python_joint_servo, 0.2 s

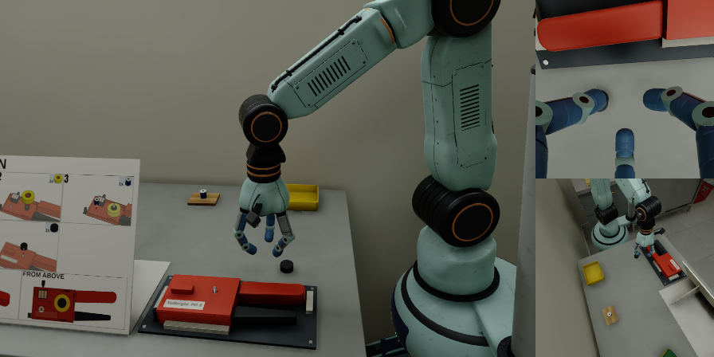R joints -16 -6 120 -4 55 52, 328 90 81, 1 0 -100, 83 -56 1, 38, tips 0 -27 146, 23 13 147, -23 14 146. Torso joints 143. Camera 237 656 508, 13 -89 -44, -99 -13 -3
arm.servo_j([-0.282, -0.112, 2.097, -0.076, 0.959, 0.916])
arm.gripper.move(0.038)
arm.move_thumb(0.000, -0.027, 0.146)
arm.move_index(0.023, 0.013, 0.147)
arm.move_middle(-0.023, 0.014, 0.146)
torso.move(0.143)

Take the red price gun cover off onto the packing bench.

arm.servo_j([-0.305, -0.051, 2.021, -0.081, 0.976, 1.089])
